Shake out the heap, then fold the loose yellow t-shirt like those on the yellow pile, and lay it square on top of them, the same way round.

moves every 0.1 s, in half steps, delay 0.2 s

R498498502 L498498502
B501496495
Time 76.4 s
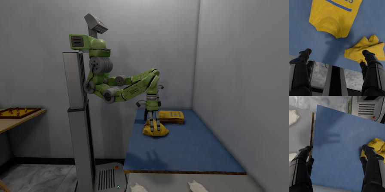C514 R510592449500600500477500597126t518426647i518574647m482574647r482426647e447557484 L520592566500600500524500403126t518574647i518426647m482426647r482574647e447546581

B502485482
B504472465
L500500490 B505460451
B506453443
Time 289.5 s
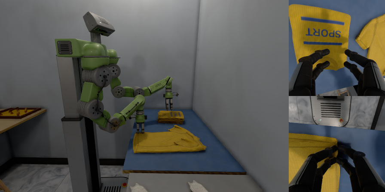C514 R491637511500600502493498600000t518495645i518508647m482502646r482493646e446593448 L556610569502598480492480402038t518527646i518474647m482473647r482527647e485568555

R498492494524500501500e491506484 L513512470504512500500e510490486
R498496494524500501500e490502486 L517516465506516500500e513492482
R498498494524500501500e488502486 L519520461506518498500e515494480
R498498494522502501500 L519522457504516498500
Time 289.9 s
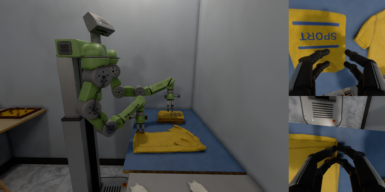C514 R491635510498598519493481598000t518495645i518508647m482502646r482493646e442595443 L559612564499598482483482403038t518527646i518474647m482473647r482527647e487565553

R498498496520502501500 L519520461504512498500
R498500496516500501500 L517518465504512498500
R500500498510500500500 L513514472502508498500
R498500498506500500500 L507508482500504500500
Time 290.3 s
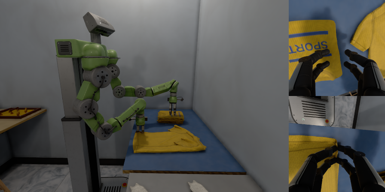C514 R491634510498594534494466594000t518495645i518508647m482502646r482493646e437596438 L563617556497599485473485405038t518527646i518474647m482473647r482527647e490565549

L502504490500502500500
hold
hold
hold
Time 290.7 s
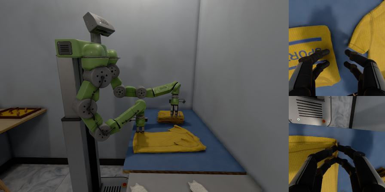C514 R491634510497593537494463593000t518495645i518508647m482502646r482493646e436596437 L565619552497599486470486406038t518527646i518474647m482473647r482527647e491566548

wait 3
Ri500446442
hold
hold
L500498496502502500500
Rt499539467i500447444 L500498490502504500500
L503500480502506498500
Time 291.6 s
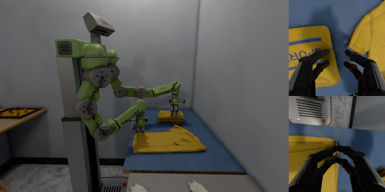C514 R491634510498593537494463593000t519496644i518506646m482502646r482493646e436596437 L565619552497599487469486406038t518527646i518474647m482473647r482527647e491566547

Rt500537469i500446442 L505502472502508498500
L509506464504510498500
L511510460506512496500
Rt499536470 L511514458506514496500
